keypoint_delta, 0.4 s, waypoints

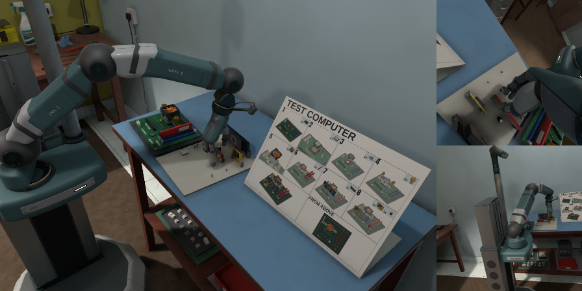R 7 659 890, 19 91 36, -71 39 -59, 18, tips 15 30 124, 22 63 125, 4 63 125. Base. Camera 735, 0 59 81, 100 0 0

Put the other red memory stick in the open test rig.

R492496574466526451464506460 B500500500
